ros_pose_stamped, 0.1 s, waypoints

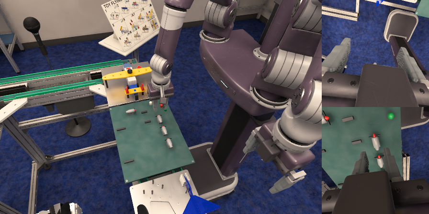R 364 -19 1035, -1 -1 -100, -100 4 1, 32. L 251 400 1234, 0 0 -100, 0 -100 0, 94. Base. Camera 563 522 1685, -23 -62 -75, -95 32 3
right_pose: {position: {x: 0.3642, y: -0.0186, z: 1.0355}, orientation: {x: 0.693, y: -0.720, z: 0.003, w: 0.007}}
right_gripper: {position: 0.0319}
left_pose: {position: {x: 0.2513, y: 0.3997, z: 1.2342}, orientation: {x: 1.000, y: 0.000, z: -0.001, w: 0.000}}
left_gripper: {position: 0.0940}
base: {forward: 0.0000, left: 0.0000, turn_left: 0.000}

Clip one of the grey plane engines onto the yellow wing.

right_pose: {position: {x: 0.3630, y: -0.0116, z: 0.9998}, orientation: {x: 0.698, y: -0.716, z: -0.001, w: 0.005}}
left_pose: {position: {x: 0.2515, y: 0.3996, z: 1.2341}, orientation: {x: 1.000, y: 0.000, z: 0.000, w: 0.000}}
base: {forward: -0.0002, left: -0.0001, turn_left: 0.000}
